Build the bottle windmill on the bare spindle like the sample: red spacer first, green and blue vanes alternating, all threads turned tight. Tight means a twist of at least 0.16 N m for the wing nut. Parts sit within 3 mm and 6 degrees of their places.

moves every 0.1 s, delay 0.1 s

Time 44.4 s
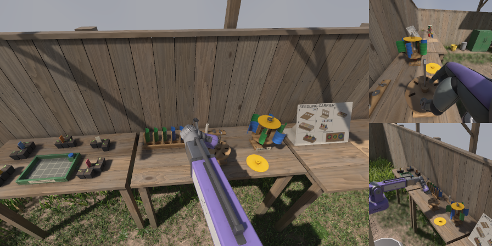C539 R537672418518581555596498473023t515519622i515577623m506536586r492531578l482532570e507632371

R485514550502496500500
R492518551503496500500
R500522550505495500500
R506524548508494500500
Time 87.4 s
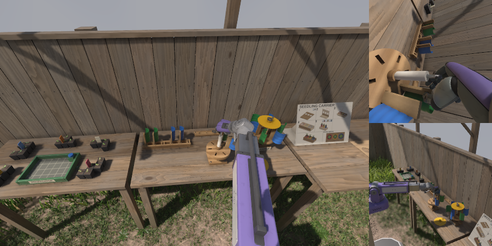C539 R556668431526581553411499546020t515530622i524565622m507564623r492529567l482530561e563625370

Ri500501500
Ri500499500r499501503l500501505
Rr499501503l500502504
Rr500501503l500501502
Rl500501502
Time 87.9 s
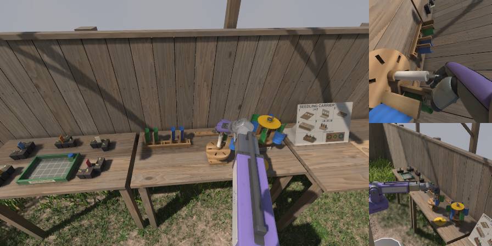C539 R556668431526581553411499546022t515529622i524566623m506566623r492531577l482532569e563625370

Rl500500502
Rr500500501
R500494499
R500484499
R497479501499499499500
R492481505498498498500
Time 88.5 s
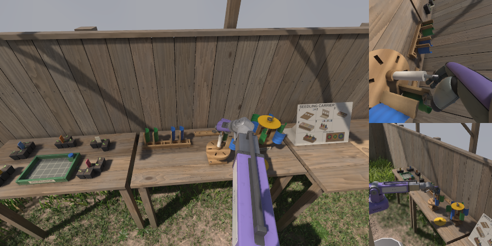C539 R556665431526580553411499546022t515529622i524566623m506566623r492531578l481532571e563623370

R481487512498496497500
R467494519497494495500
R456499523497492494500
R450504523497491494500
